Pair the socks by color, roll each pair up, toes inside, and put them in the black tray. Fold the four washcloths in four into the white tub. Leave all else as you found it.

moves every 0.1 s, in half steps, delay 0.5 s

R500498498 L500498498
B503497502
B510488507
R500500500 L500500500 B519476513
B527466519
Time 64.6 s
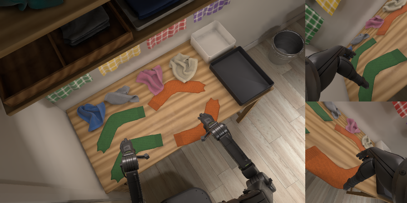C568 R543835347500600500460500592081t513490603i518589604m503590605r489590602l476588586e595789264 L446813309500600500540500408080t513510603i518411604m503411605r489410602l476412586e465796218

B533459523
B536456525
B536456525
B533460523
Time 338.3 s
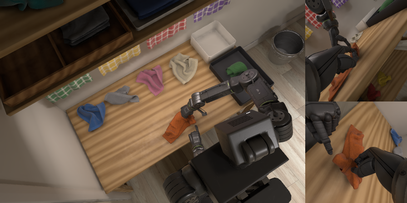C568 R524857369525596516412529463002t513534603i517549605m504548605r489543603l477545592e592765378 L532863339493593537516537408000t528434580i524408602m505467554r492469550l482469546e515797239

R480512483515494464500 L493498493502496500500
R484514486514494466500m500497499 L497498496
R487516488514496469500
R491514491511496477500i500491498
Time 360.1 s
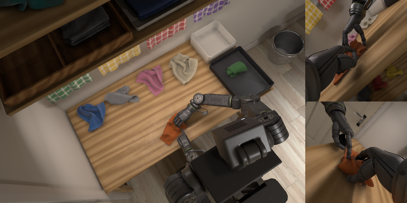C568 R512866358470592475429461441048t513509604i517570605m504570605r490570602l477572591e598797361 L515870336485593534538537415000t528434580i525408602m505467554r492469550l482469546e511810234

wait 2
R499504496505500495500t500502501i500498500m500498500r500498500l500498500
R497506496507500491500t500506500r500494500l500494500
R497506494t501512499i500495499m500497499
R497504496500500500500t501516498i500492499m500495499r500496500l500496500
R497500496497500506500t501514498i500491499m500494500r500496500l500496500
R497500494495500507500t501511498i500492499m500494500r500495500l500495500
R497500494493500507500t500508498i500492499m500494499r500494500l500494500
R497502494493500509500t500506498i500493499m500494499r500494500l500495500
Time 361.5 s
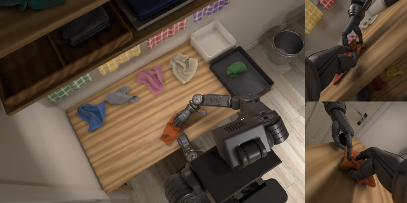C568 R511866358471593476429462441023t514526603i518561605m503563605r489562602l477563591e598797361 L515870336485593534538537415000t528434580i525408602m505467554r492469550l482469546e511810234

R497502494490500513500t500507498r500497500
R497502494493500509500i499494499m500496499r500496500l500498500
R495502495495500505500t501507498i499493498m500496499l500498500
R497502496t501507498
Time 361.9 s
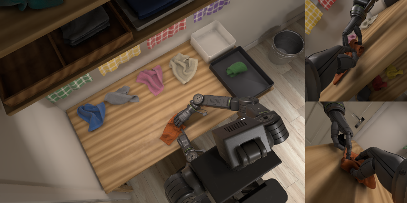C568 R511866357465589472431455443016t513529602i518557605m503558604r489556602l477557591e596799359 L515870336485593534538537415000t528434580i525408602m505467554r492469550l482469546e511810234

R497500496m500496499
R495500493 L500498498
Rt500508498l500499500 L500486496e486502496
R495500493r500498499 L501472490500502500500e481498488
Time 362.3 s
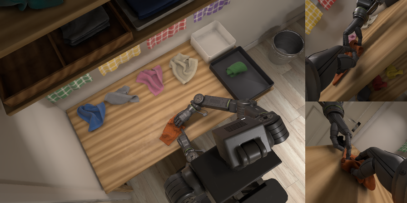C568 R510866356459585466435447446013t513530602i518555605m503556605r489554603l477554591e594800356 L515870336485593534538537415000t528434580i525408602m505467554r492469550l482469546e511810234

R495496493 L505462474e481492471
R495492493l500499500 L511460459500504500500
R497492494i500493498m501496499r500498500 L513468447
R497494494t500508497 L513480445502504500500
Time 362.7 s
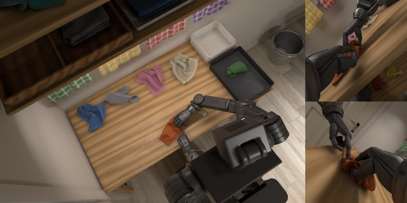C568 R509866356458584465435445447012t514530602i517554605m503555605r489552603l477553591e593801356 L515870336485593534538537415000t528434580i525408602m505467554r492469550l482469546e511810234

L512490451
R499496496 L509496463
R498494498505500495500i500493499 L507500477500502500500
R498490498509498491500 L503500488
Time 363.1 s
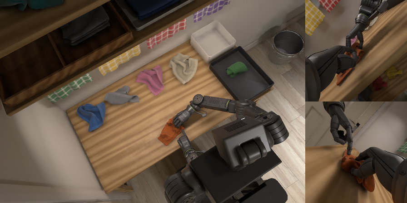C568 R508866355458584465435445447011t514531603i517554605m503555605r489552602l477552591e593801356 L516865333485593534537537415000t528434580i525408602m505467554r492469550l482469546e508808230

Rm500496499
R500494498504500497500t500509497r500498499l500499500
Ri500493498m500496499
hold
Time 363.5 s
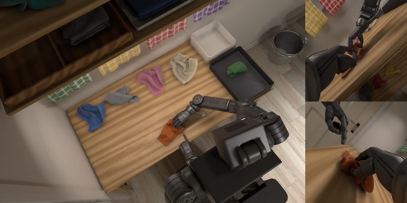C568 R508865355458584465435446446010t514531602i517554604m504554605r489551603l477551591e594801356 L518862325486593535535538414000t528434580i525408602m505467554r492469550l482469546e508805222

Rm500496499r501498500
R500498498502500498500 L500500498
R497492496509498491500l500499500 L499500496
R495484493516498482500e510476533 L497498492
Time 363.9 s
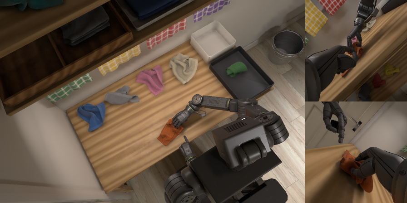C568 R508864355462587468434450444010t514531603i518553605m504554605r489551603l477551591e595800358 L518862323486593535534537414000t528434580i525408602m505467554r492469550l482469546e507805221

R491478489521496476500t500510497 L494498485500502502500
R492478487524496473500 L492498481
R488478484526498473500i499493498m500496499 L491498479500504500500
R488480484526498473500r500498500 L489496478
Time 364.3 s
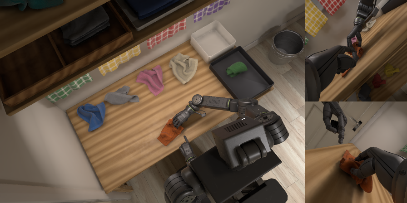C568 R508864355462587469433451444010t514531603i518553605m503553605r490550603l477550591e596800358 L518862323486593535535537414000t528434580i525408602m505467554r492469550l482469546e507805221

R486482482525498475500t500511497 L489496478
R484484482523496475500i500493498l500499500 L491496479500502500500
R482486482523496475500t501512496m500496499r500498499 L491496479
R482488480524496473500i500492498l500499500 L491496479500504500500
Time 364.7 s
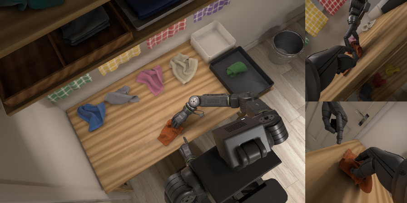C568 R507861353476595480429469437010t514531603i518553605m503553605r490549603l477550591e597795364 L517862321486593535533537413000t528434580i525408602m505467554r492469550l482469546e506804220

R482488480526498473500m500495499r500498499 L491498479
R482490480526498473500l500499500 L491498479
R482494480526498473500t500513495r500498500e435478504 L491498479500502500500
R482496480526498473500i500492497 L491496479
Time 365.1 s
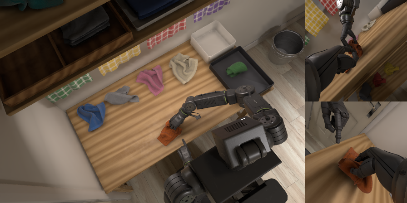C568 R505858351491599495427490433009t514530604i517552605m503552605r490549603l477549591e593789370 L515862318487593535532537413000t528434580i525408602m505467554r492469550l482469546e504802216

R482498480526498473500r500498500l500499500 L491496479500502500500
R480498479524498473500m501496498 L491496479500504502500
R482502480524496473500 L492498481
R483504478526496473500 L492498481
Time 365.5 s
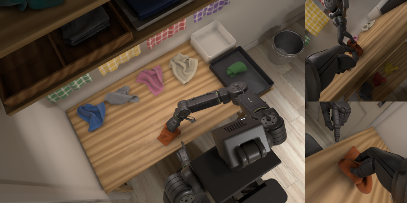C568 R502857348507599510428512431008t514530604i518551605m503551605r489548602l477548591e584785372 L513861314488593535531537412000t528434580i525408602m505467554r492469550l482469546e501800214

R482506480525496475500i499493498 L494498485
R482506480525498475500 L497498490502502500500
R484510482525498475500 L499498494
R486512482526496473500e439510438
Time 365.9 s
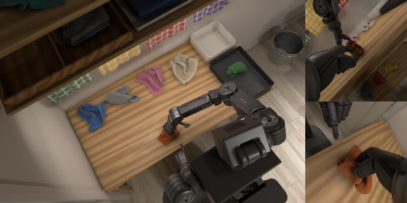C568 R499857345523594525433534434008t514530604i518551605m503550605r489547603l476547591e571782371 L512861310488593535529537412000t528434580i525408602m505467554r492469550l482469546e499797211

R488514484523496475500e446514435 L502500498500500500500
R492514485521498478500e454516436
R495512489518498482500e465514443
R499510494514498488500e475512455 L502498500
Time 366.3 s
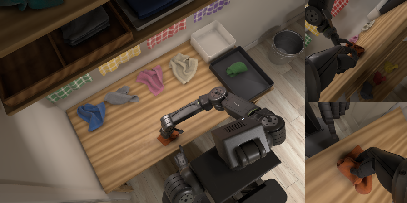C568 R497858343535586538440551439008t514530604i517551605m504550605r489547603l476547591e559781365 L510861308488593535528537412000t528434580i525408602m505467554r492469550l482469546e497796209

hold
R502502498504498497500
hold
hold
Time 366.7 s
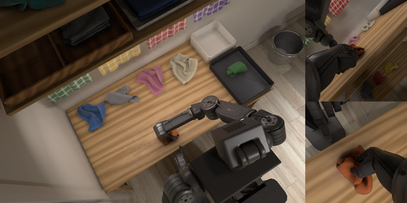C568 R495860340547572551451570447008t514530604i517551605m504550605r489547603l476547591e549783354 L510861308489593536528538412000t528434580i525408602m505467554r492469550l482469546e497795209

hold
hold
hold
R504498500 L504500499
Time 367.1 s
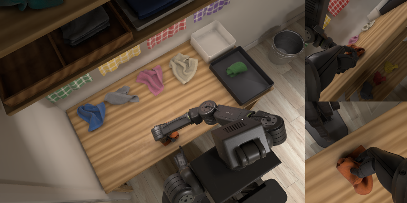C568 R494861340550567555455574450008t514530604i517551605m504550605r489547603l476547591e546784348 L510861308489593536528538412000t528434580i525408602m505467554r492469550l482469546e497795209

hold
R504498500
L504498500
hold
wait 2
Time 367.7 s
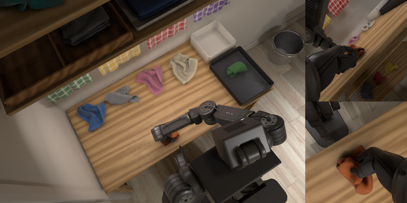C568 R494861340550567555455574450008t514530604i517551605m504550605r489547603l476547591e546784348 L510861308489593536528538412000t528434580i525408602m505467554r492469550l482469546e497795209

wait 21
R495500491
R488500484t501522491i500488496m500494498
R483502478t503530484i499484493m500491496
R483502478498500502500
R490500485489500511500t501522490i500488496m500495498r500501499l500502500e503498510
R495498491477500521500t500507497i502496499m500500499r500504499l500505500
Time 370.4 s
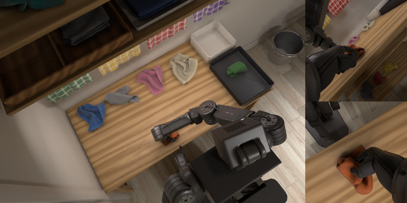C568 R494861340550567555455574450008t514530604i517551605m504550605r489547603l476547591e546784348 L510860308489593536528538412000t528434580i525408602m505467554r492469550l482469546e497795209

R502496498470500529500t499496500i502502500m500503500r500506500l500507500
R504496500466502532500t499495500i501502500m500502500
R502496500466502532500t498494501i500504501m500503501r500505500l500505500
R498498498468500532500t499495500i500504500m500503500l500504500
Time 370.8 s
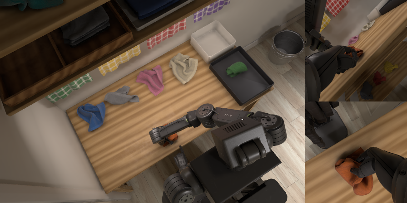C568 R491862336549568555455574450006t514531604i515550605m503550605r489547603l476547591e543784344 L510860308489593536528538412000t528434580i525408602m505467554r492469550l482469546e497795209

R497500496470500529500t499494500i500504500m500505500r500504500l500505500
R497500494475500525500i500501500m500502500r500502500l500502500
R497502494477500521500t500494500i500504500m500504500r500505500l500505500
R497500494482500518500t500498500i500503500
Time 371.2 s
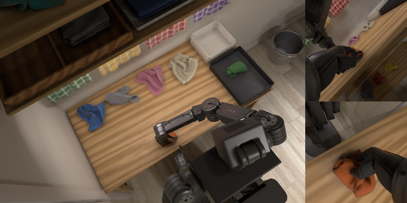C568 R491862336539581543446558440014t513527604i518553605m503553605r489552602l476553591e550785352 L511860308489593536528538412000t528434580i525408602m505467554r492469550l482469546e497795209

R497502492484500514500t501495500i500506500m500506500r500506500l501506500
R495502491486502512500t501498500i500503500m500503500r500503500l501503500
R495502491489500511500t501493500i500506500m500506500r500506500l500505500
R495502491491500509500t500497500i500503500m500502500r500502500l500502500
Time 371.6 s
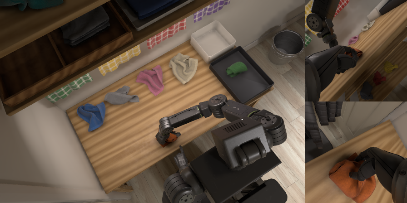C568 R489862334523594525437534430025t512519604i518557605m503557605r489557602l476559591e559788357 L510860308489593536528538412000t528434580i525408602m505467554r492469550l482469546e497795209

R495502491493500509500t500492500i500507500m500507500r500507500l500504500
R495502491493500507500t500493500m500505500
Rl500503500
Rt501497500i500502500m500502500r500502500l500505500
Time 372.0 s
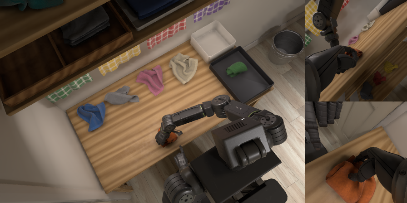C568 R488863333515598516434521428036t513514604i518562605m503563605r489563602l477564592e563790358 L511860308489593536528538412000t528434580i525408602m505467554r492469550l482469546e497795209

R502490498498502504500t501493499i500507500m500507500r500507500l500508499
R504478499496502503500t501487499i500512500m500512500r500512500l500510498
R506464501493504505500t500481497i500516499m500516500r500515500l500511496
R508454503493504507500t500489499i500512499m500513500r500513500l500510495e523488527
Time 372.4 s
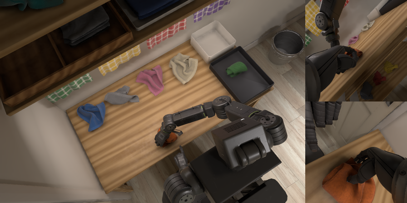C568 R486863331510599511434515427051t512505604i518569605m503569605r489570602l477569592e564792357 L511860308489593536528538412000t528434580i525408602m505467554r492469550l482469546e497795209

R511450505493504509500t500497500r501507499
R515450508491504509500t500502501
R521454511491504509500i500501500r500501500l499503498
R525462513493504507500
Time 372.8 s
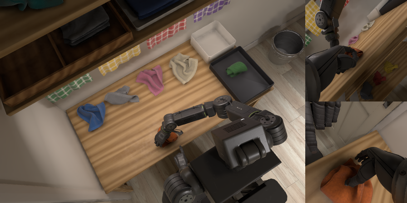C568 R486861331508599509433512427072t513495604i518580606m503579606r489580603l477579590e565792358 L510860308489593536528538412000t528434580i525408602m505467554r492469550l482469546e497795209

R523472511493502505500
R521482509496502503500
R513490506
hold
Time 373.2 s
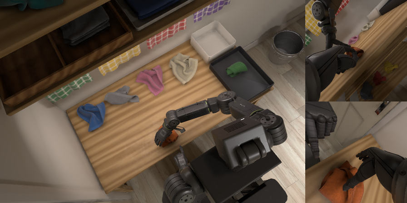C568 R488853332504600504430505428081t513488603i518588605m503589605r490589602l477585587e570790363 L510861308489593536528538412000t528434580i525408602m505467554r492469550l482469546e497795209

hold
hold
R508500517
R515500538
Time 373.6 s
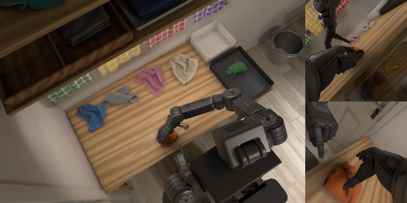C568 R491848334500600500429501429081t513489603i518589604m503589605r489590602l477585587e576789366 L511860308489593536528538412000t528434580i525408602m505467554r492469550l482469546e497795209

R524502565500498502500
R532502585
R537504595500498500500
R536504599500498500500
R536504599
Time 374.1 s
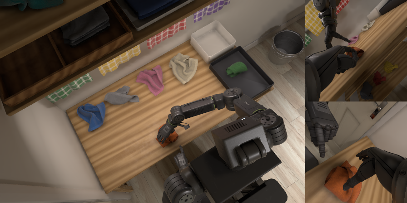C568 R492848334500600500429500430081t513489603i518589604m503589605r489590602l477585587e578789367 L511860308489593536528538412000t528434580i525408602m505467554r492469550l482469546e497795209

R536504597500498500500
R533504591500498500500
R530504582
R524502567502498500500
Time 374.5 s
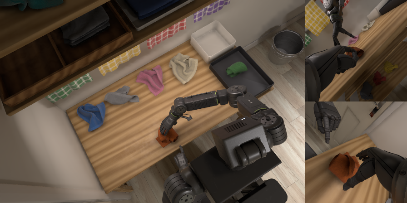C568 R496848348500600500430500429081t513489603i518589604m503589605r489590602l477585587e582787370 L511860308489593536528538412000t528434580i525408602m505467554r492469550l482469546e497795209

R520502551
R512500530
hold
hold
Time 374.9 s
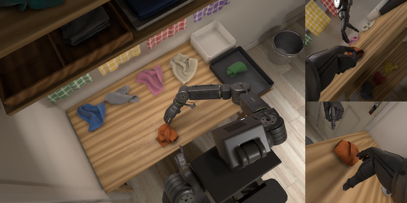C568 R502849366500600499431499428081t513489603i518589604m503589605r489590602l477585587e586785373 L511860308488593536528538412000t528434580i525408602m505467554r492469550l482469546e497795209

hold
hold
hold
hold
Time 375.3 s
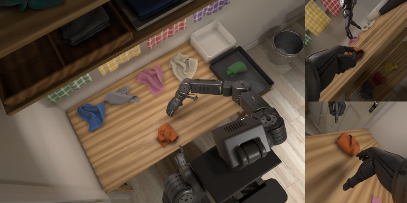C568 R505850376499600500431499427081t513489603i518589604m503589605r489590602l477585587e586783374 L511860308488593536528538412000t528434580i525408602m505467554r492469550l482469546e497795209

R499498496
hold
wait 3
Lt500502502i499500500
Lt499514513i498500500m500501510r500502503
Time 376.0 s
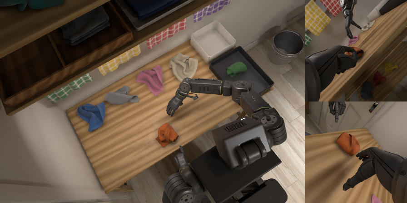C568 R505850376500600500431500427081t513489603i518589604m503589605r489590602l477585587e586783374 L511860308488593536528538412000t528434580i525408602m505467554r492469550l482469546e497795209

Lt495534524i496502501m500491534r500501524l501503511
Lt490563522i495502502m499465547r498477549l500495533
Lt488560511i495503502m499446537r498451547l496467543
Lt490539501i497502501m499454517r498447526l495440525
Lt494519496r500467505l496453507
Lt497508497m500491499r500487499
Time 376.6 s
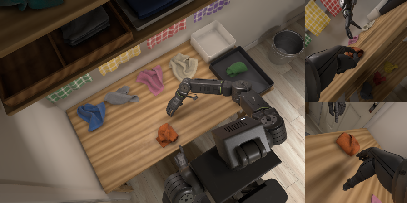C568 R505850376500600500431500427081t513489603i518589604m503589605r489590602l477585587e586783374 L511860308488593536528538412000t527442588i523408602m504468561r492470552l482469547e497795209

Lr500490498l499493497
Ll500496498
Lm500499500
Lt500501500l500498499
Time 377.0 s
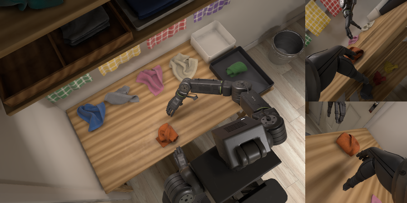C568 R505850376500600500431500427081t513489603i518589604m503589605r489590602l477585587e586783374 L511860308488593536528538412078t515504605i518412604m503416606r490423604l478427591e497795209

hold
hold
hold
hold
